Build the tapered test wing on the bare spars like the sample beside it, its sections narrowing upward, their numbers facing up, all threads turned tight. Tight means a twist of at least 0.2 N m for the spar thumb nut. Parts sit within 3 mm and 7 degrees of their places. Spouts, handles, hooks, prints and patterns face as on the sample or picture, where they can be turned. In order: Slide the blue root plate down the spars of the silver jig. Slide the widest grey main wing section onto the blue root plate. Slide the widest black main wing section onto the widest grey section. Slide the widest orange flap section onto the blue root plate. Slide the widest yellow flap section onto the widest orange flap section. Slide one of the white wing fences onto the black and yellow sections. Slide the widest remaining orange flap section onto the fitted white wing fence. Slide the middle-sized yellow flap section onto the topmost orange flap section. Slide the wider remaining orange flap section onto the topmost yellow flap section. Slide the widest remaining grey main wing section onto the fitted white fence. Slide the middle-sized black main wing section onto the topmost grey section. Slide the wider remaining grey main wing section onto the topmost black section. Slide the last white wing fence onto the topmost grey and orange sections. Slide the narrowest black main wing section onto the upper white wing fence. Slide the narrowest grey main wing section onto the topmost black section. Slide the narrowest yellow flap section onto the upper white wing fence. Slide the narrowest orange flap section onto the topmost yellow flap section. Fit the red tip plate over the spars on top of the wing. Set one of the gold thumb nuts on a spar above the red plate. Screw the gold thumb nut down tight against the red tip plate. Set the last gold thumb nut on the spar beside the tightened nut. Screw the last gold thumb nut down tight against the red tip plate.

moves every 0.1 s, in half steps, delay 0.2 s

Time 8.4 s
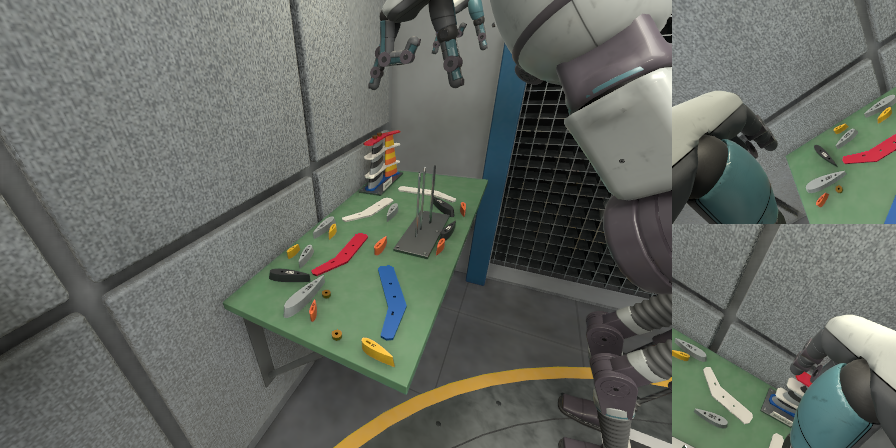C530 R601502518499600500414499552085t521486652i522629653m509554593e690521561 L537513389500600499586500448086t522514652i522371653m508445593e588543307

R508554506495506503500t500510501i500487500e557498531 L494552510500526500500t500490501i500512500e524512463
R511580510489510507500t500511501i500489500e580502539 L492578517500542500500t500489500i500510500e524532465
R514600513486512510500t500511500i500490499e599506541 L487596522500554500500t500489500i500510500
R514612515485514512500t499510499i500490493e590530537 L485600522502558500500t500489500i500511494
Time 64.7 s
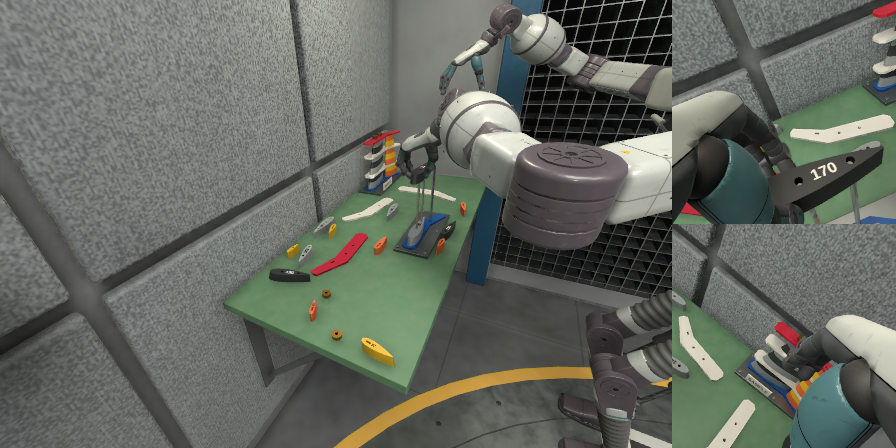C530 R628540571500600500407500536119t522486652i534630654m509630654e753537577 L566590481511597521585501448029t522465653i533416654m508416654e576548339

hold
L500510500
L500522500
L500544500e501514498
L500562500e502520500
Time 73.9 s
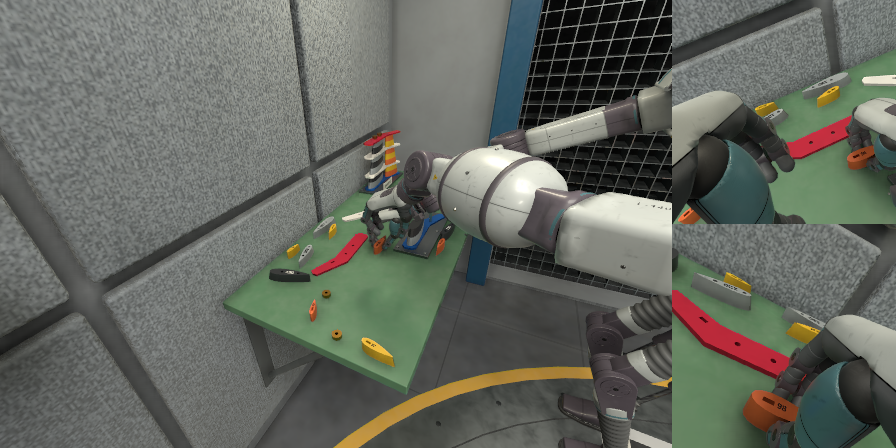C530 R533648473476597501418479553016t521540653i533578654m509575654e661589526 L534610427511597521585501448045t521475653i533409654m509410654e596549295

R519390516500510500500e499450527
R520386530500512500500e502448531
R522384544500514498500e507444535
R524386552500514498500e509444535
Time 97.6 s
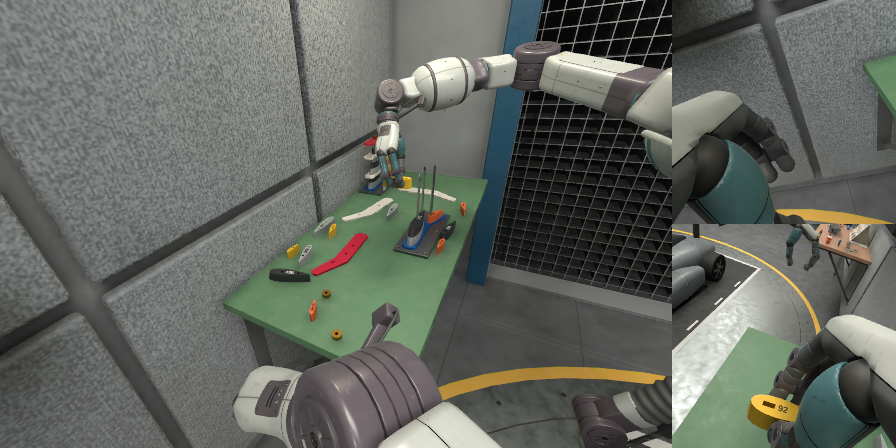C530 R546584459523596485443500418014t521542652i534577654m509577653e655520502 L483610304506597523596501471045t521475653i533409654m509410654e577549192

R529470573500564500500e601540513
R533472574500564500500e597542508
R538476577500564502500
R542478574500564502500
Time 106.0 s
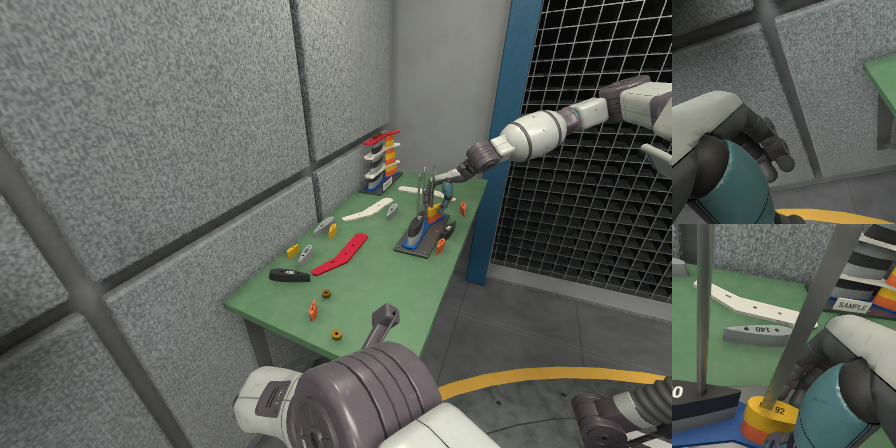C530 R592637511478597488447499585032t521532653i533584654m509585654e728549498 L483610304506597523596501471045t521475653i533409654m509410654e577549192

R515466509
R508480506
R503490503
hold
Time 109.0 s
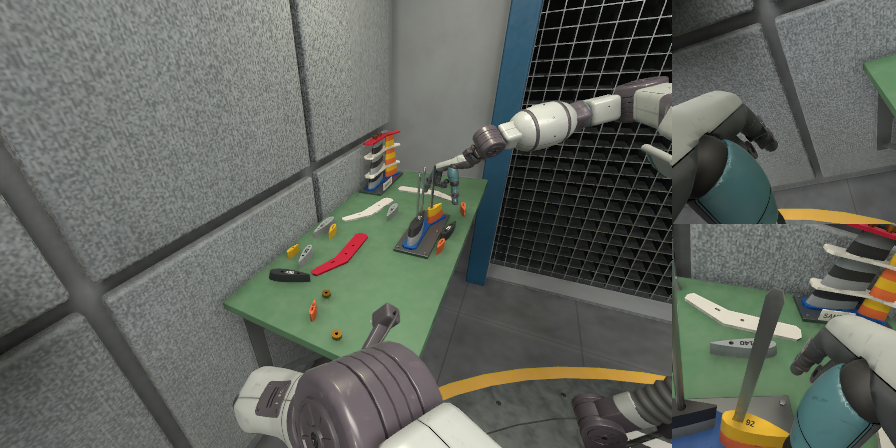C530 R596626514478597488447499585085t522486652i522629652m508554593e735550494 L483610304506597523596501471085t522514652i522371653m509446593e577549192

R494488543501516498500t500513501i500484502e483506506 L519496543502502500500t500486501i500515501
R491482570503528495500t500512500i500488500 L531496571504504499500t500488500i500512500
R489484594504538491500t500511500i500489500 L539494595504504499500t499490500i499511500
R492500605503544489500t500511500i500489495 L544494606503504497500t500490500i500511496
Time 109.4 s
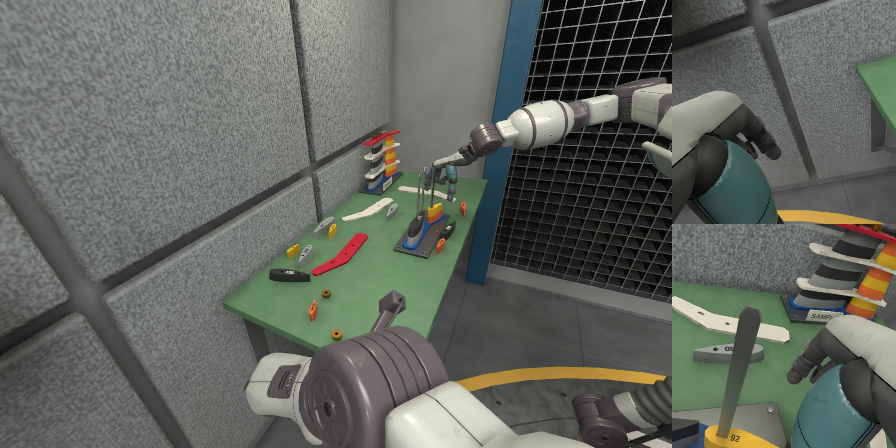C530 R595624520478597490454499589065t522498653i522614655m508554593e733550495 L487609310506597524595502470065t522501653i522386655m509446593e575550193

R493512611503548489500t500510497i501489489 L545492610503504497500t500491498i501511490e450506548
R495522611503552489500t500511491i500494492 L547494610504506499500t501489492i501505494e448504555
R499530610503554487500t501510487i501497492 L549492609504506499500t501490488i501504492e449508559
R501536609501554487500t502507497i500498500 L549492609506506499500t501491499i500506499m500500499e450510562
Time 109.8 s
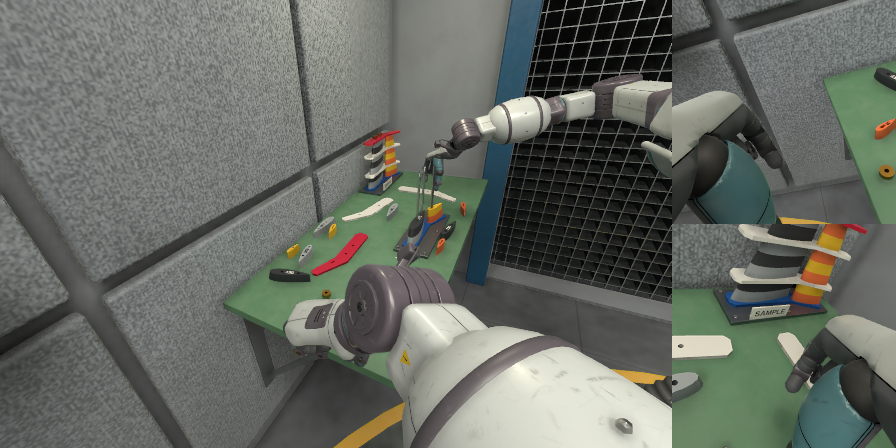C530 R594624544484599498486500599044t522512652i522598647m508554593e721547500 L496608333508596527595501467045t522489652i522401648m509446593e566552202

R505542606501552487500t500511502i502487493m500500497 L549492609506506499500t500504505i500500498m499500500e450510569
R512546604499550488500t500500499i500499497m500501500 L547494610505506497500t500501499i500499498m500500501e449512575
R522546595499546488500t500502495i500499500m500500499 L547492610505506497500t500494494i500503499m500500499e451514581
R530546583499540490500t501507493i500497502m500500498 L549492609505506497500t501482490i502514497m500500496e453514582
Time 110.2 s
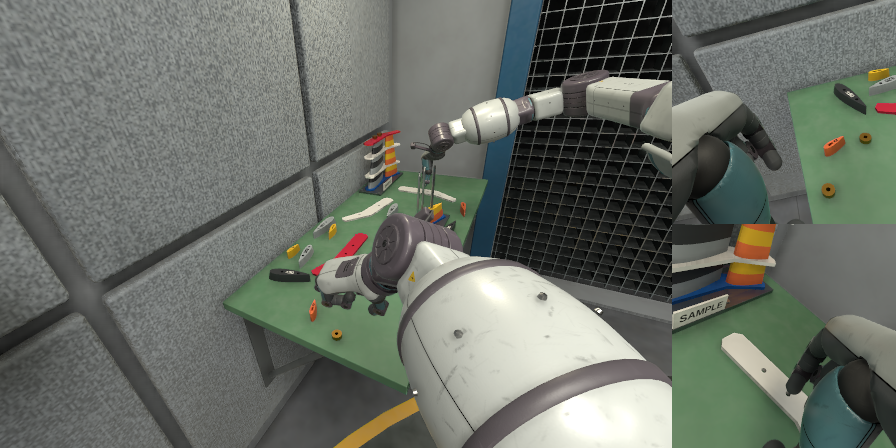C530 R595632567493600501525501597028t523524647i524590641m508554592e700544506 L507606357510595529593501463038t523483650i523404645m508446592e555553216

R529540565499530494500t500497496i500503500m500500501 L549492609506506499500t500500495i500499499m500501500e456512586
R525530547499520496500t500500501i501498497m500499500 L549492609506506499500t499501501i500501499m500501500e459510589
R518518528501510496500t500503500i501495496m500500497 L549492609506506499500t499511501i499491500m500500503e464512592
R510512516501504498500t500497499i499504500m500500501 L548492607505506497500t500505499e467512595
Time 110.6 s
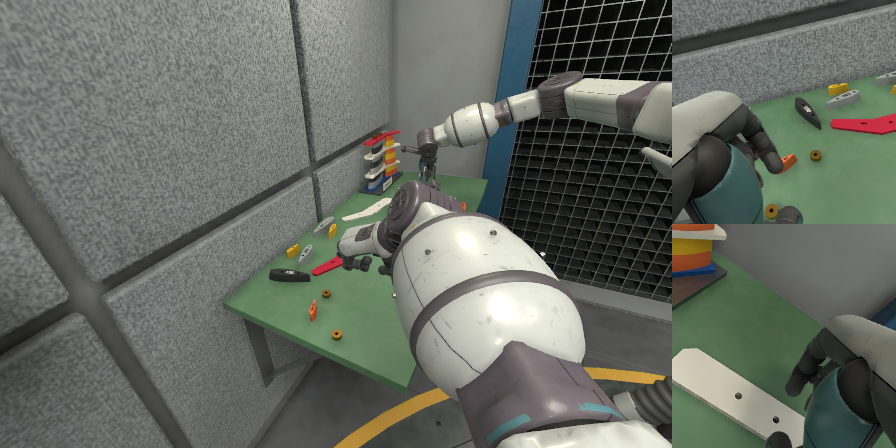C530 R601641584498600499549501587027t523525640i524591642m508554591e683544507 L518604381514594532591501459026t523474641i524409642m508446591e545556234

R504504507i499506501 L548492607505506497500e472512598
L548492607506504499500t500501498e476512599
R500500500t500497500 L549490609506504499500e479508604
L549494609504506499500e484510605
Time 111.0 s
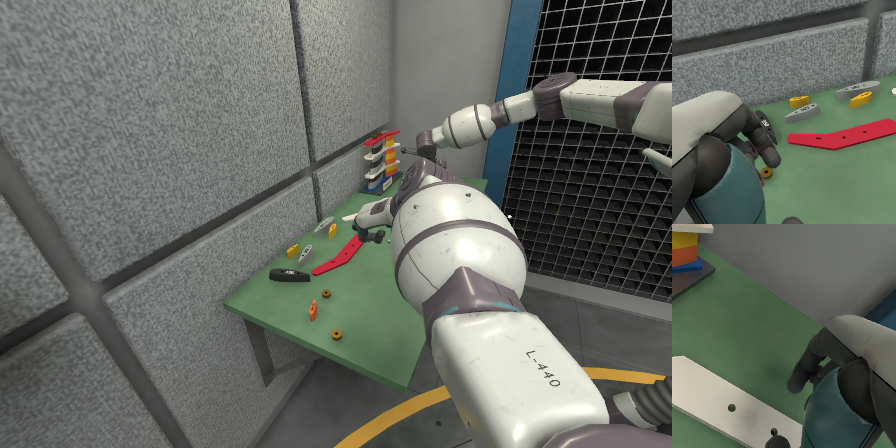C530 R603643587500600500552500586032t523522639i523595641m508554592e679544507 L528602405517592535590500455036t523481641i523403642m508446593e537558255

L547492610504506499500e490508606
L547492610506504499500e496508604
L548492607506504499500e500506605
L550494607503504497500e505506606
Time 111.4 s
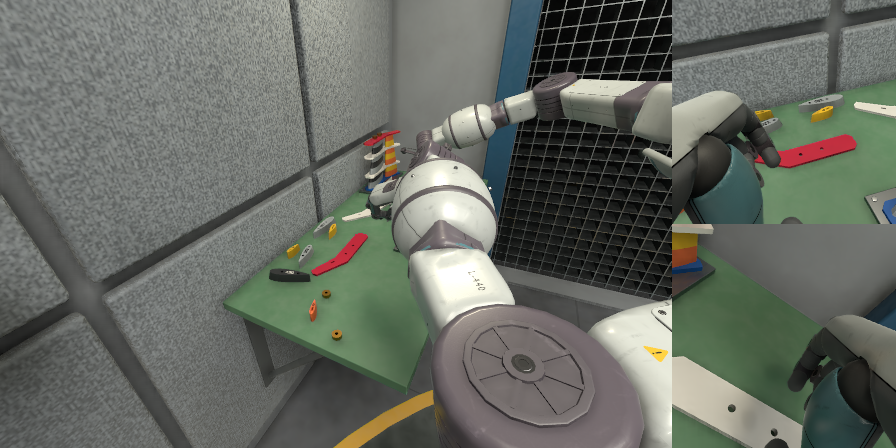C530 R603643587500600500552500586034t523521639i523596641m508554593e679544507 L539600429520591537588500452036t523481641i523403642m508446593e533560278

L543492596504504499500e508504595
L533494574504502499500e510504572
L520496546e508504546
L510496524e504502524
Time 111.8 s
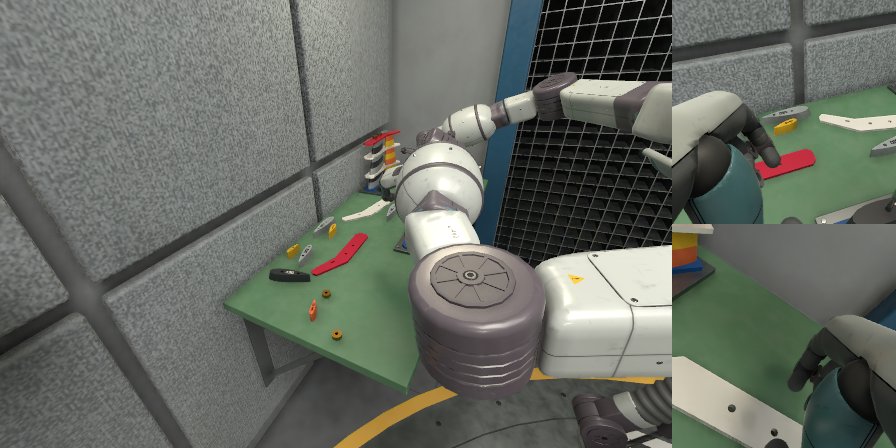C530 R603644587500600500552500586034t523521639i523596641m508554593e679544507 L549599451523590538586500449036t523481641i523403642m508446593e534561301

L504500509502502500500e502502508
R500498500
hold
L500502500
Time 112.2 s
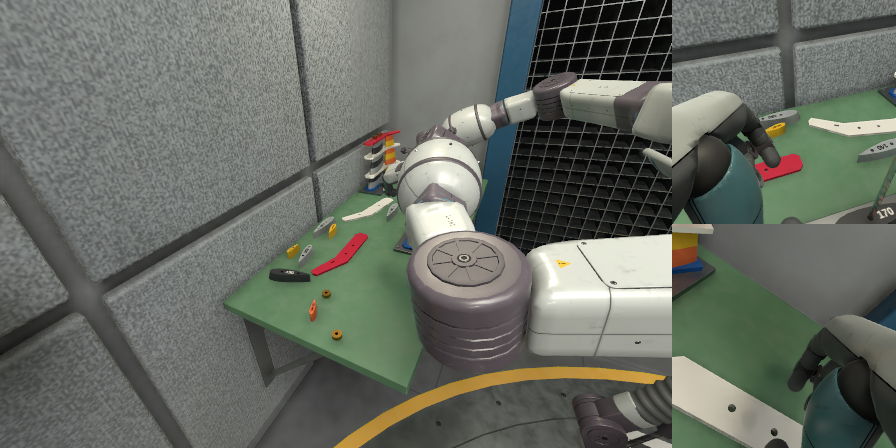C530 R603643587500600500552500586034t523521639i523596641m508554593e679544507 L551598456524589539586500449036t523481641i523403642m508446593e535561307

hold
R500506502
R499518504
R497534505
R497546503
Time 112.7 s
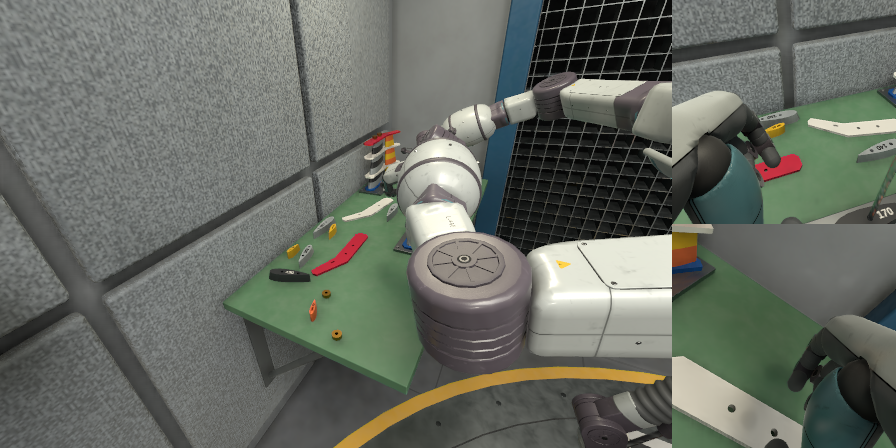C530 R603644587500600500552500586034t523521639i523596641m508554593e679544507 L551599456524589539586500448036t523481641i523403642m508446593e535561307

R497544503
R498530500
R500514500
hold
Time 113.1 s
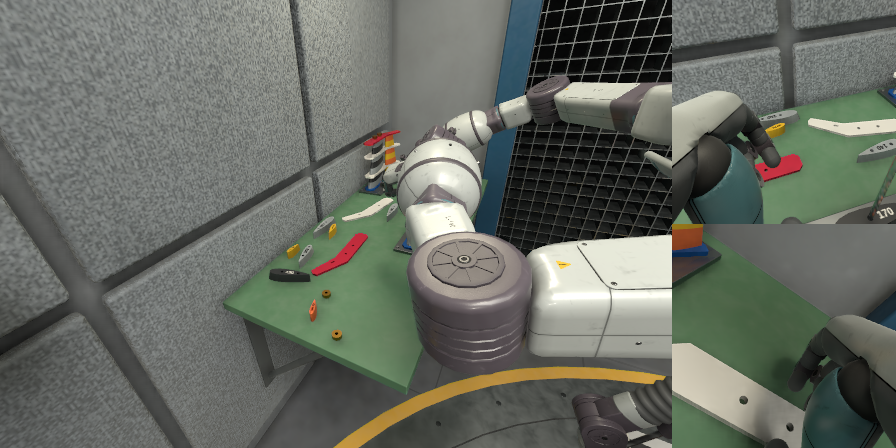C530 R603652588500600500552500586034t523521639i523596641m508554593e674547507 L551599456524589539586500449036t523481641i523403642m508446593e535561307

hold
hold
hold
hold
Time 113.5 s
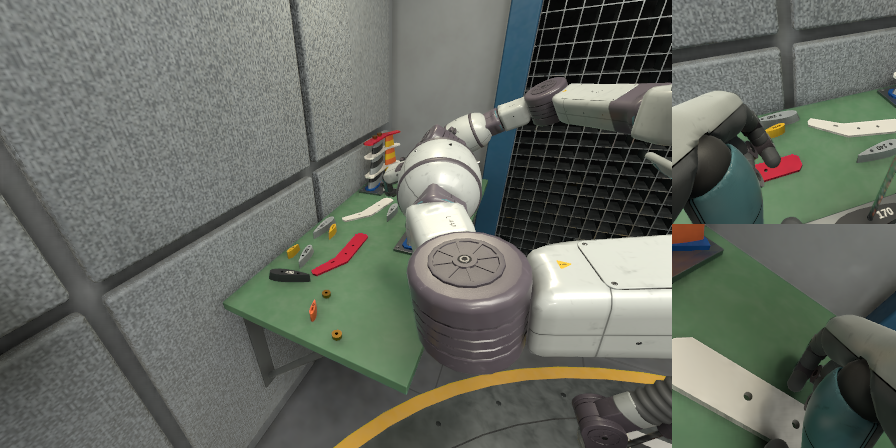C530 R603654588500600500552500586034t523521639i523596641m508554593e674548507 L551599456524589539586500448036t523481641i523403642m508446593e535561307

hold
R500502500
R500506500
R500508498
R500508498
R500508500t499500500
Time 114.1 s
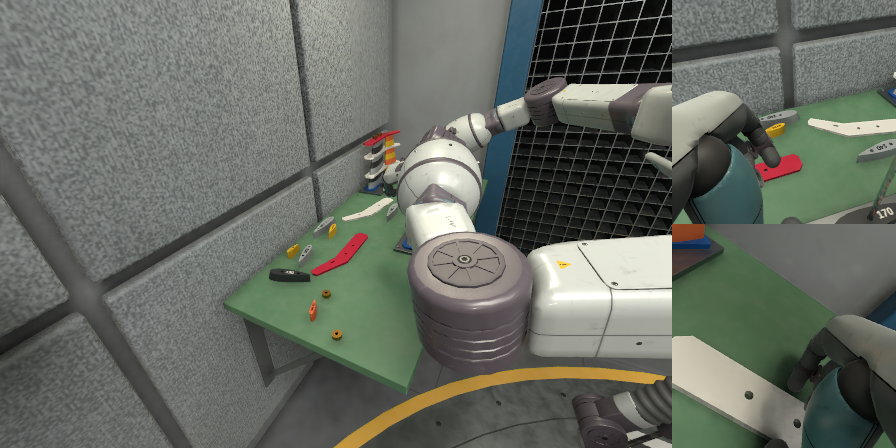C530 R603655588500600500552500586034t523521639i523596641m508554593e673548507 L551599456524589539586500448036t523481641i523403642m508446593e535561307

R500500500
Rt499499500
Rt500499500
hold
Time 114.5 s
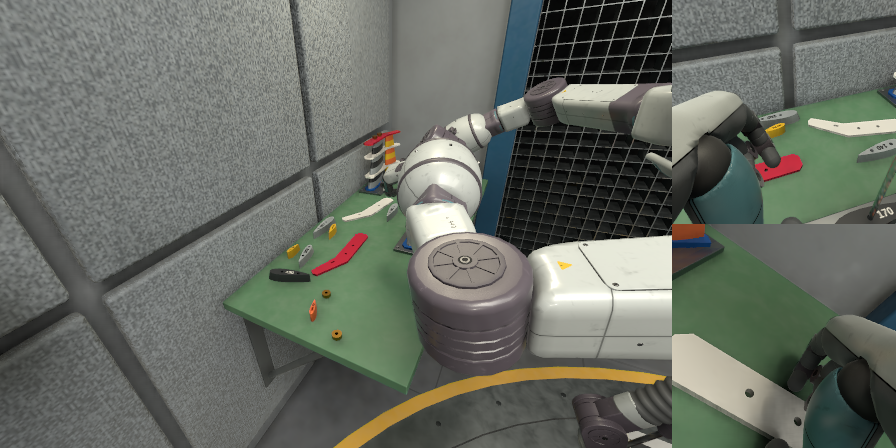C530 R603655588500600500552500586034t522521639i523596641m508554593e673548507 L551599456524589539586500448036t523481641i523403642m508446593e535561307

Rt501500500
hold
Rt501504494i501496494
R500500500500498498500t501505494i501495494
Ri501495495
R500502500500500500500t501503498i501496499
Ri500495500
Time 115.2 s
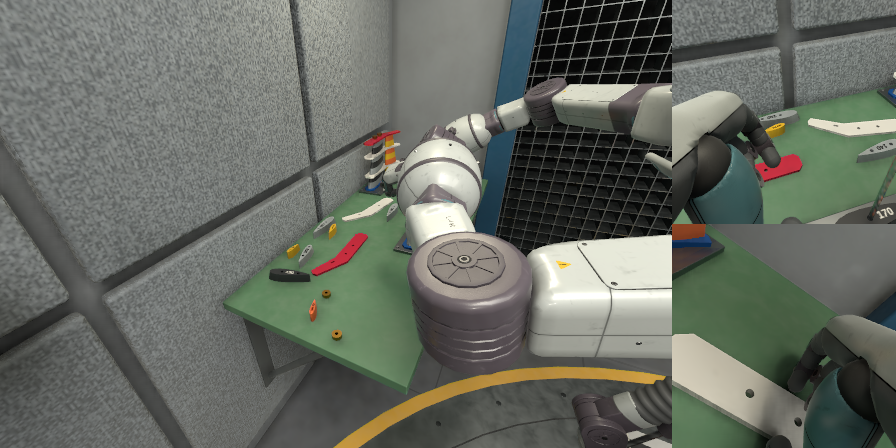C530 R603655588500600500551500586029t524524635i524592636m508554593e673548507 L551599456524589539586500448036t523481641i523403642m508446593e535561307

R500502500t500502500i500495500
R500502500t500505501i501493498m500500499
Rt500514498i502485494m500499496
Rt502522495i504479491
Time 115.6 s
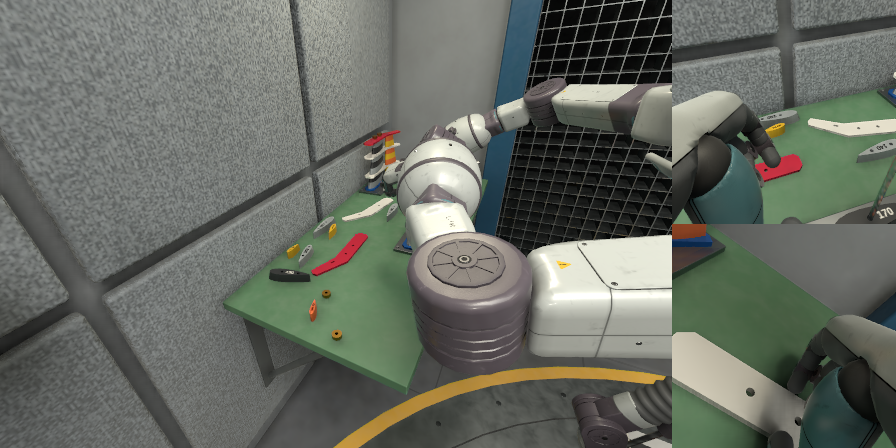C530 R603655588500600500551500586026t524525634i525590636m508554593e673548507 L551599456524589539586500448036t523481641i523403642m508446593e535561307

Rt502522494i504479491m500500496
Rt502524491i504476490m500500496
Rm500500496
Rm500500496
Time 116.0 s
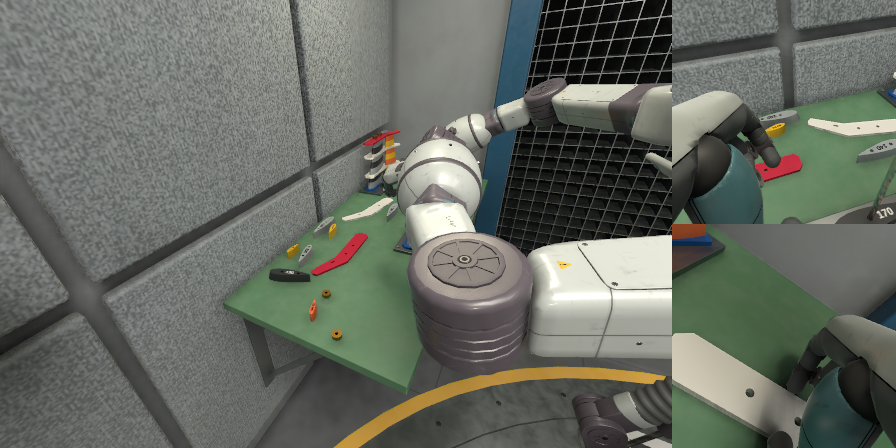C530 R603655588500600500551500586026t524525635i525589636m508554589e673548507 L551599456524589539586500448036t523481641i523403642m508446593e535561307

Rm500500496
hold
R500496500m500500496
R500482500
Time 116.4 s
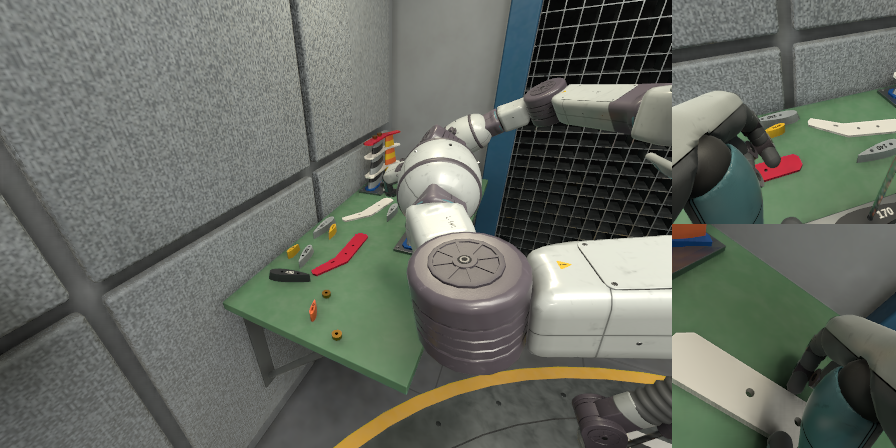C530 R603655588500600500551500586026t524525635i525589636m508554584e673548507 L551599456524589539586500448036t523481641i523403642m508446593e535561307

R491460490
R477440473m500502498
R461432452500496500500
R446438433500486500500
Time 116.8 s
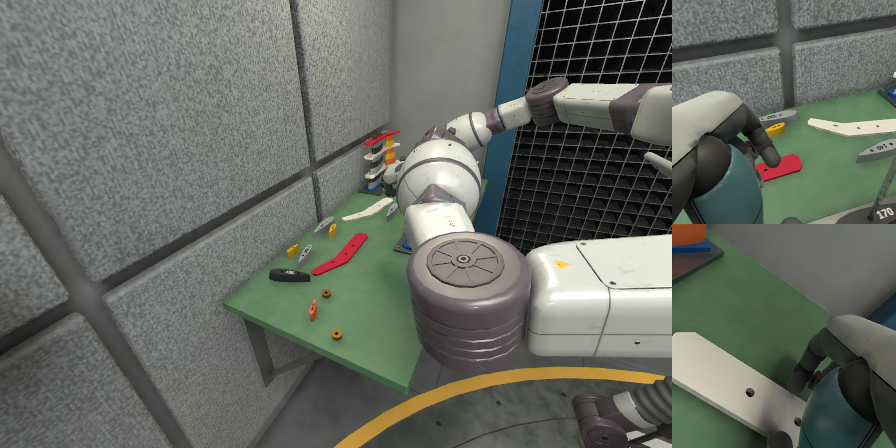C530 R602651587500600500551500586026t524525635i525589636m509554580e675547507 L551599456524589539586500448036t523481641i523403642m508446593e535561307

R437446423500476498500e513482501
R434450420498466499500e515482500
R434448420498460500500e515482500
R434444422498456500500e516486500
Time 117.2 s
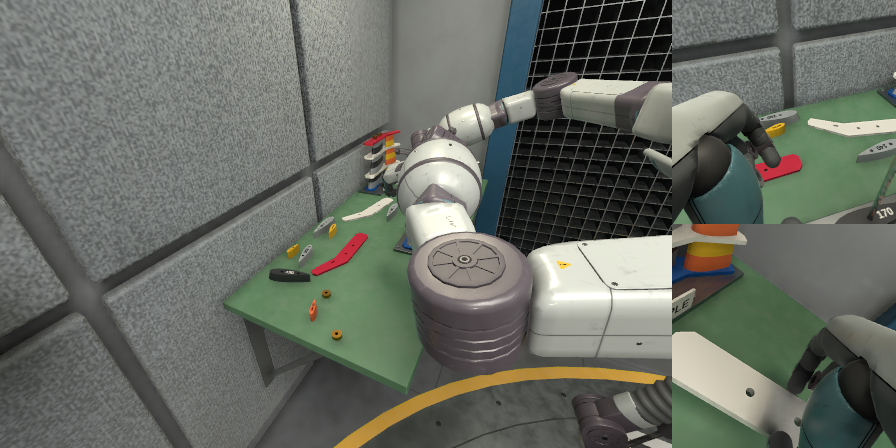C530 R591638574500600501543499590027t525525635i525589636m508556578e679543507 L551599456524589539586500448036t523481641i523403642m508446593e535561307

R434444422498454500500e516490500
R437440423498452500500e515490500
R436430430498450500500
R440424435498450500500
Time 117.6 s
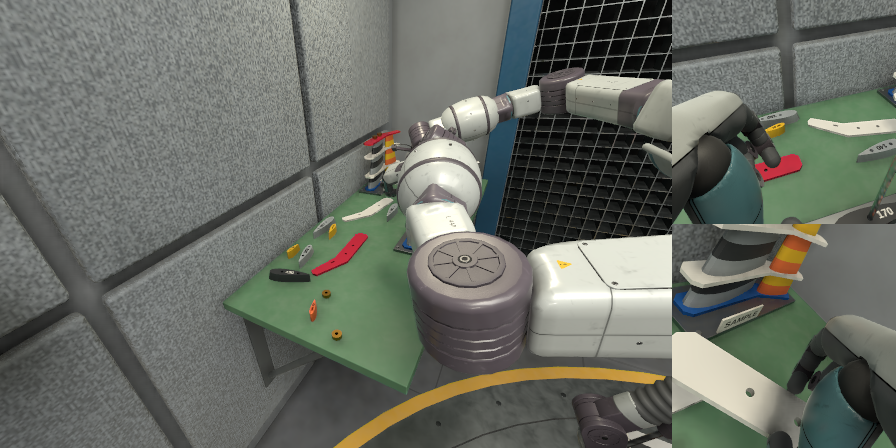C530 R577627557500600501512499599027t525525635i525589636m508556578e682540507 L551599456524589539586500448036t523481641i523403642m508446593e535561307

R445418440498450500500
R451410445498448500500
R464410441498448500500
R482414428498450500500
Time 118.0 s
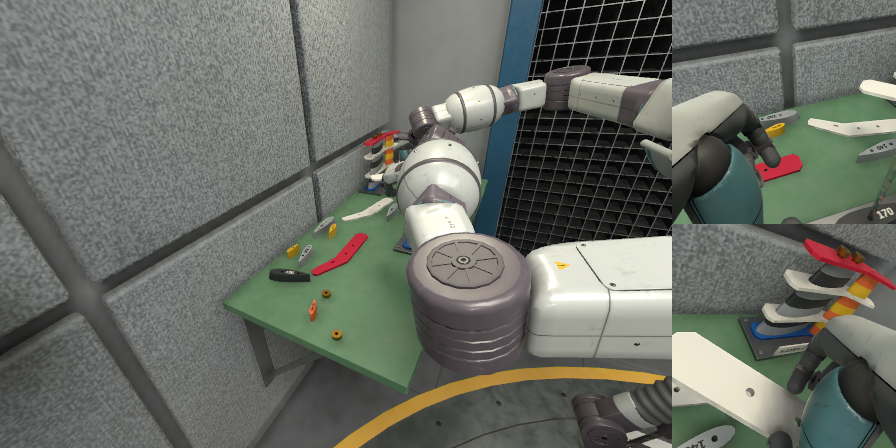C530 R564610542500600501474500597027t525525635i525589636m508556578e684538507 L551599456524589539586500448036t523481641i523403642m508446593e535561307

R503428415498452500500
R523442405498452500500
R535458404498456500500
R539468410498462500500
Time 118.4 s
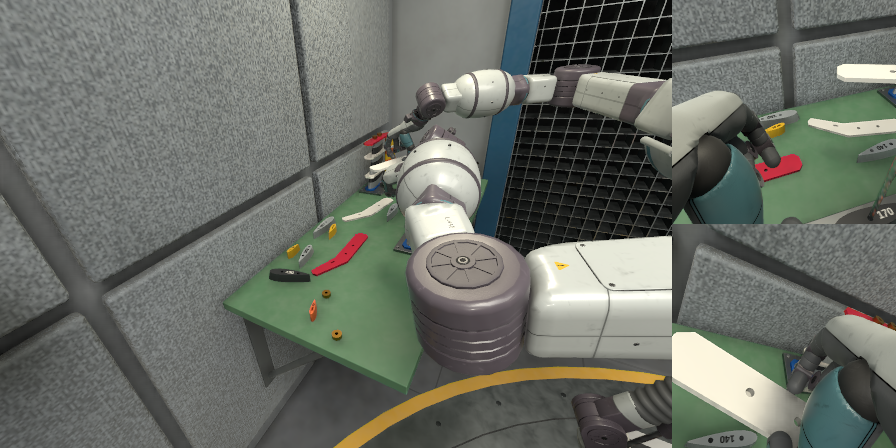C530 R560592527500600501441499580027t525525635i525589636m508556578e691537507 L551599456524589539586500448036t523481641i523403642m508446593e535561307

R535478421496468499500
R531486436496474499500
R523492453498482499500
R513502470498488499500
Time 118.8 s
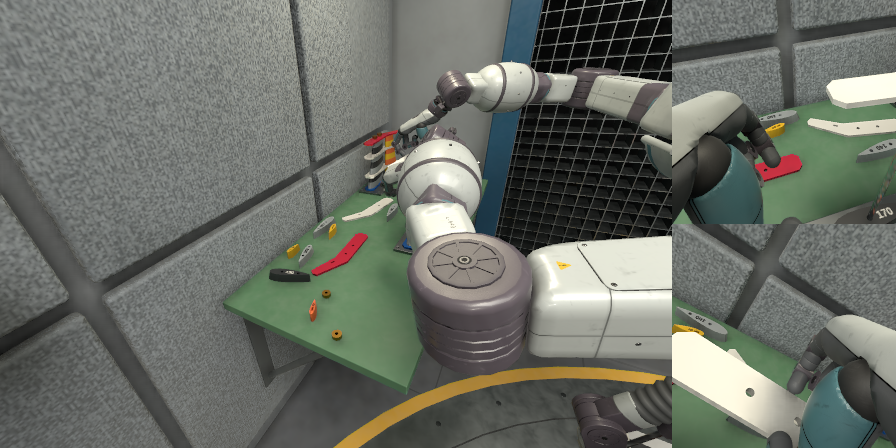C530 R567585507500600502420499560027t525525635i525589636m508556578e702540505 L551599456524589539586500448036t523481641i523403642m508446593e535561307

R507508486
R503508495498498499500
R500506500
hold
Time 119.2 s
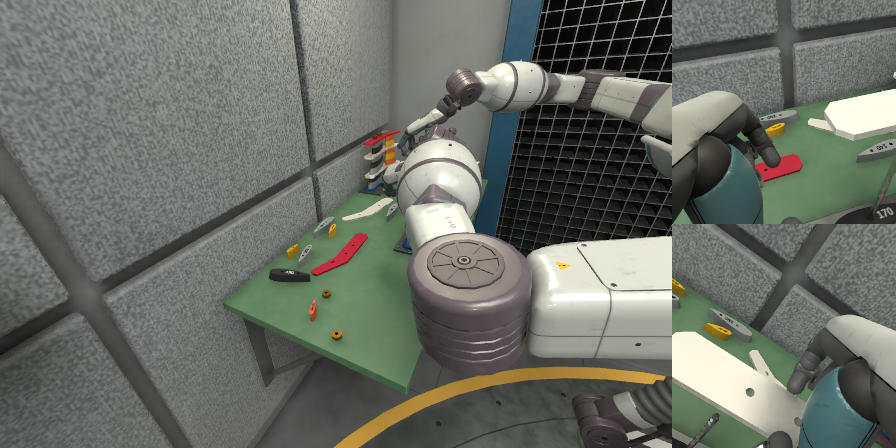C530 R571585500500600501414500552027t525525635i525589636m508556578e706541505 L551599456524589539586500448036t523481641i523403642m508446593e535561307

R500500500
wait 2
R501500498
R503500495t500524490
R504500493500498500500
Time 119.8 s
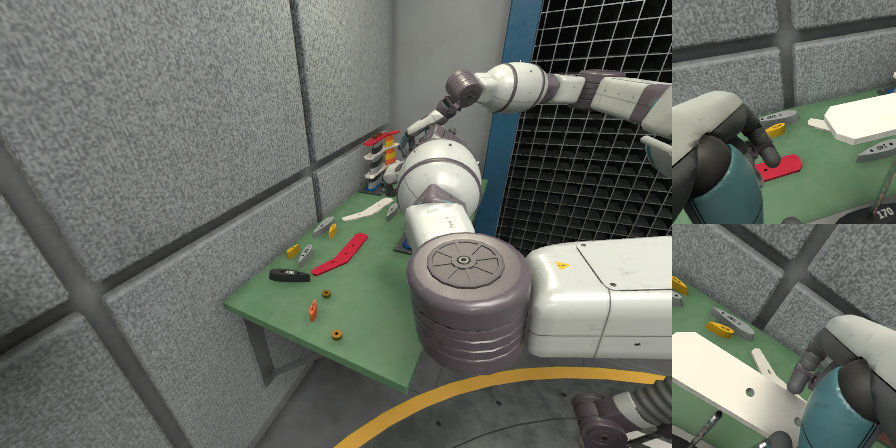C530 R571585500501600500414500551027t525525635i525589636m508556578e706541505 L551599456524589539586500448036t523481641i523403642m508446593e535561307

R506500490
R506500490
R504502491
R504502491500498500500
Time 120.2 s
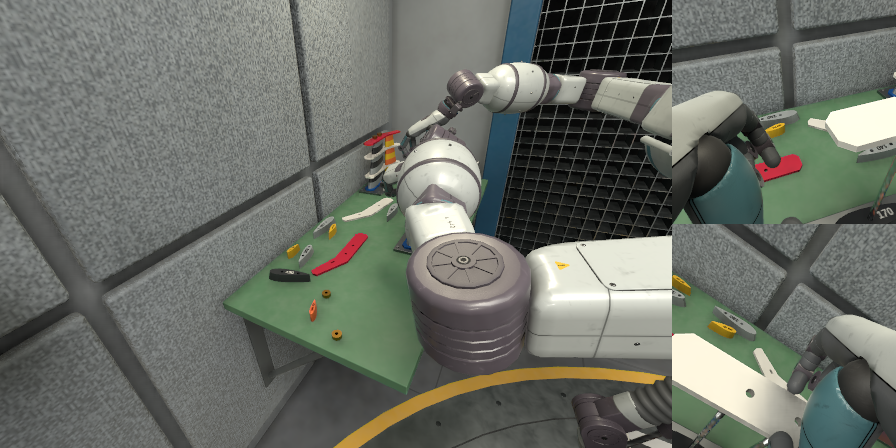C530 R572586498500600500414500551027t524525635i525589636m508556578e707542504 L551599456524589539586500448036t523481641i523403642m508446593e535561307

R504502491
R504500493
R506500492
R506500490
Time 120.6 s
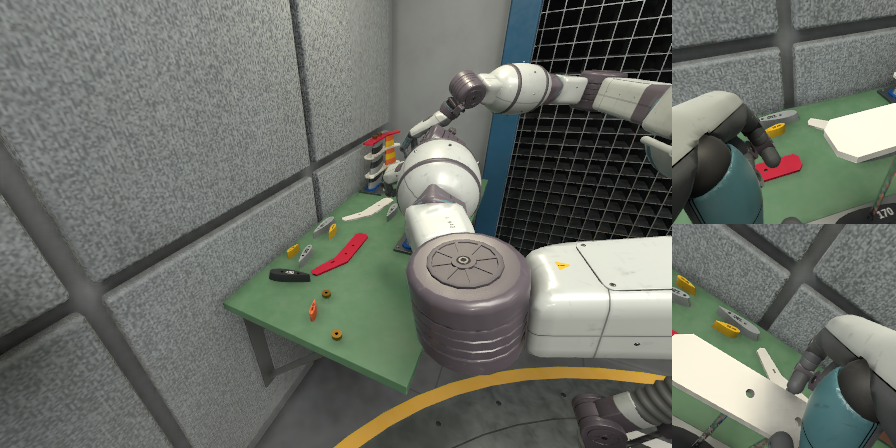C530 R572586496500600500413500550027t524525635i525589636m508556578e708542504 L551599456524589539586500448036t523481641i523403642m508446593e535561307

R504502491
R502504493500498500500
R501506498
R500510500
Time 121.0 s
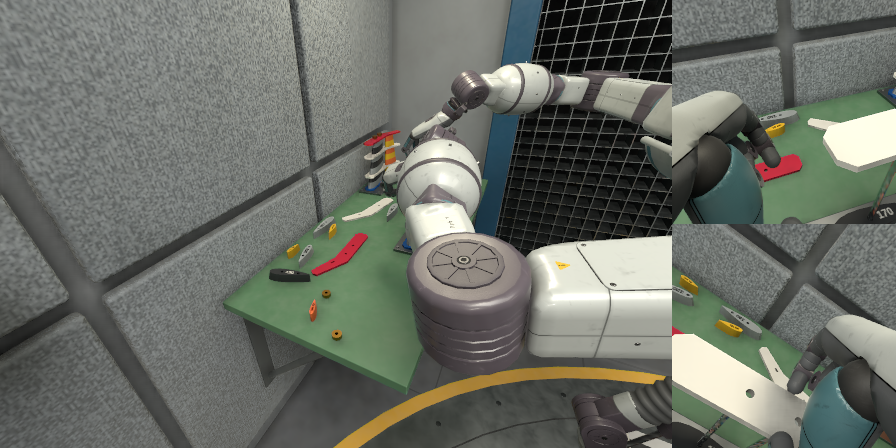C530 R573586494500600500413500550027t524525635i525589636m508556578e708542504 L551599456524589539586500448036t523481641i523403642m508446593e535561307

R500510500
R500510500
R500510500
R500510500
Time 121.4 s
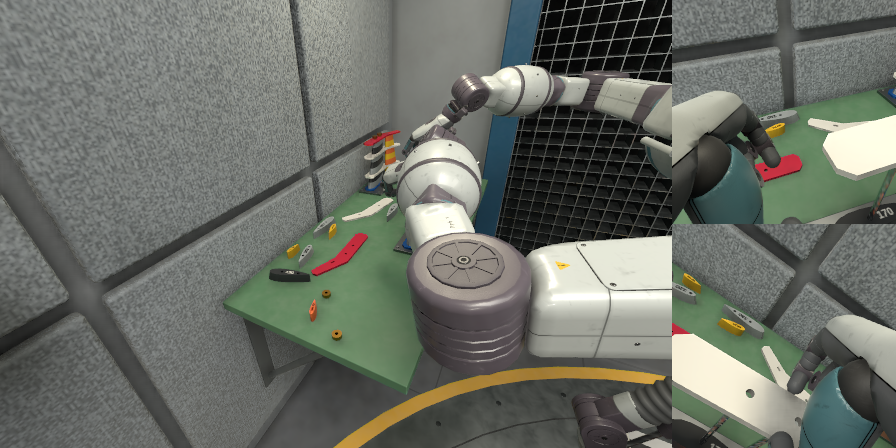C530 R574588494500600500413500549027t524525635i525589636m508556578e709542504 L551599456524589539586500448036t523481641i523403642m508446593e535561307

R500510500
R500510498
R500510498
R500510500
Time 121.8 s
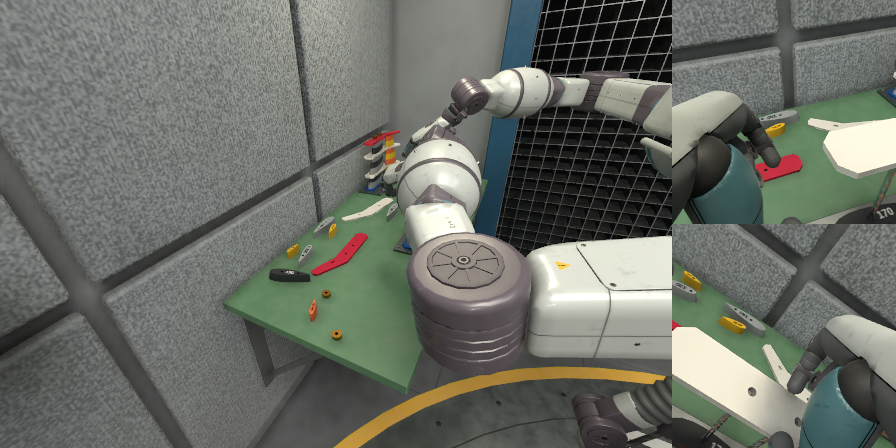C530 R574590494500600500413500549027t524525635i525589636m508556578e709542504 L551599456524589539586500448036t523481641i523403642m508446593e535561307

R502512500
R502512500
R500510500
R500510500
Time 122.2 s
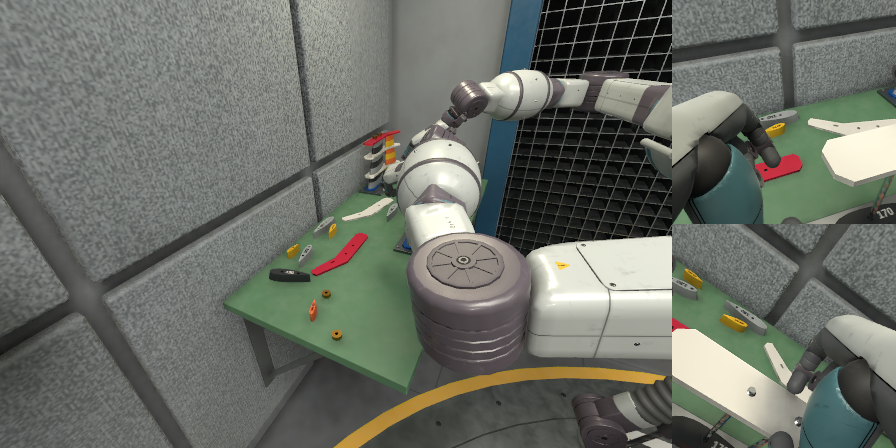C530 R574593494500600500413500549027t524526635i525590636m508556578e709543504 L551599456524589539586500448036t523481641i523403642m508446593e535561307

R500510500
R500510500
R500510500
R500508500
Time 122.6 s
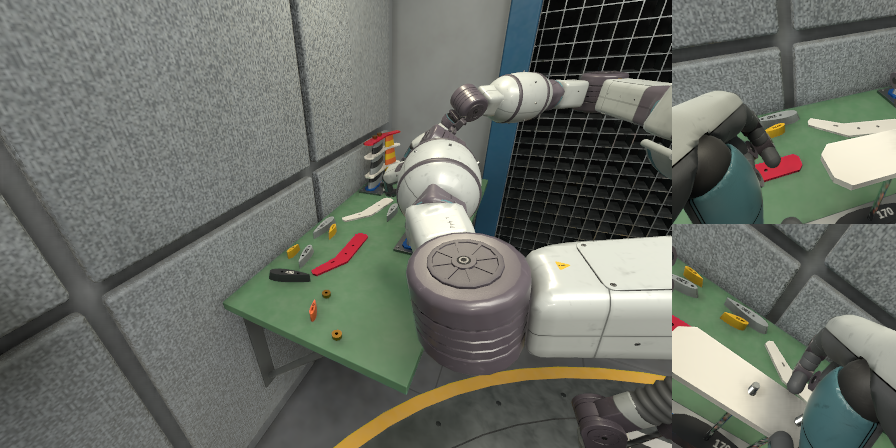C530 R574595494500600500413500549027t524526635i525590636m508556578e709543504 L551599456524589539586500448036t523481641i523403642m508446593e535561307

hold
hold
R500500500
hold
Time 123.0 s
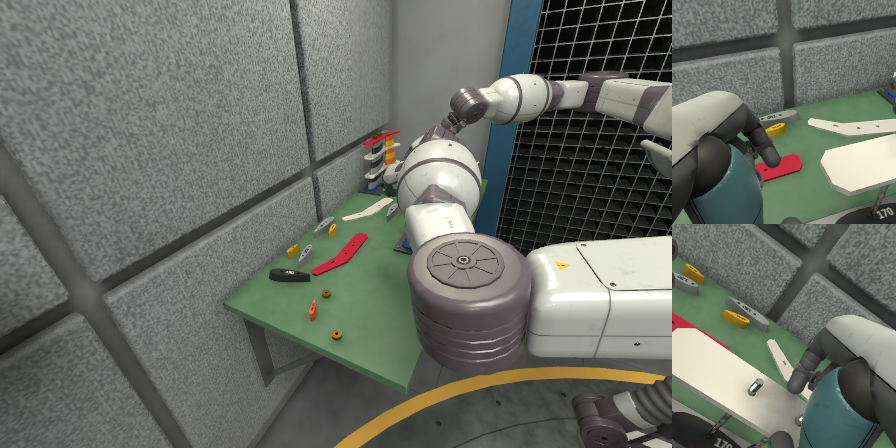C530 R574597494500600500413500549027t524526635i525590636m508556578e709543504 L551599456524589539586500448036t523481641i523403642m508446593e535561307

L502500501
L506498507
L510494514
L517490525
L523490533
L526494537e510490541
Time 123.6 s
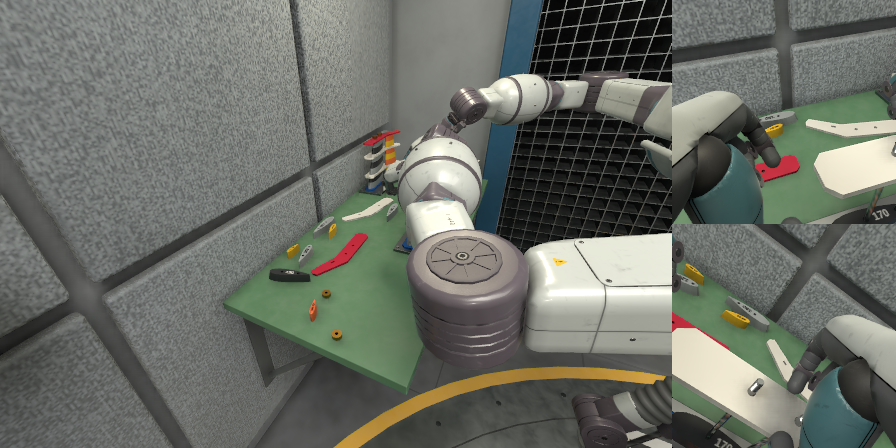C530 R574597494500600500413500549027t524526635i525590636m508556578e709543504 L553598458524589539586500449036t523481641i523403642m508446593e536561309

L526496539e511490543
L525498539e511496543
L522504536e512502538
L516498529
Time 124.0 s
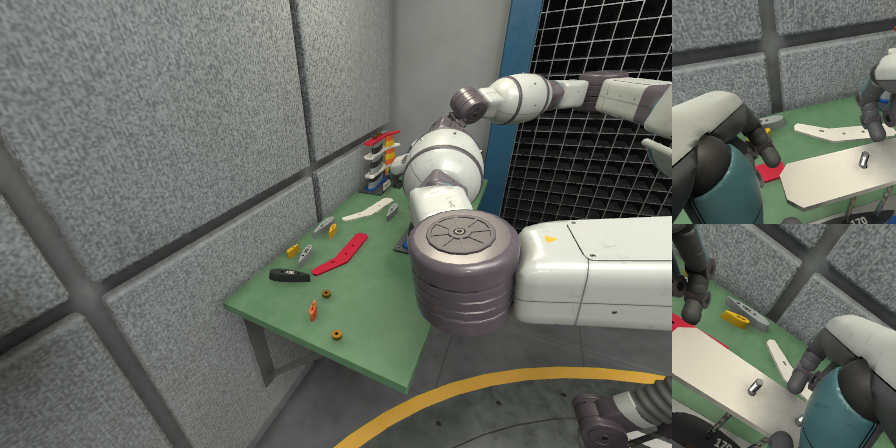C530 R574597494500600500413500549027t524526635i525590636m508556578e709542504 L558596466524589539586500448036t523481641i523403642m508446593e538559317

L511498518
L506502509
hold
hold
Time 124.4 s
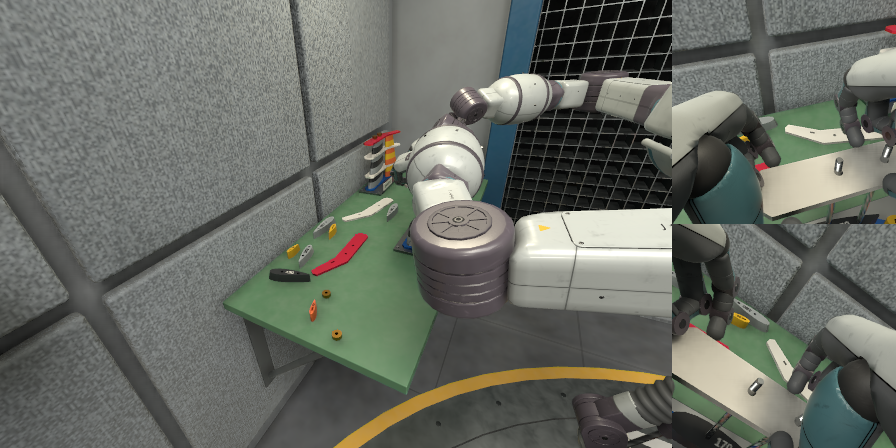C530 R574597494500600500413500549027t524526635i525590636m508556578e709542504 L561596471524589539586500448036t523481641i523403642m508446593e540560324

L500500500t501498497i501502497
Lt502495493i502505493
Lt501495493
Lt501496496i501504496
Lt500497499i499499501
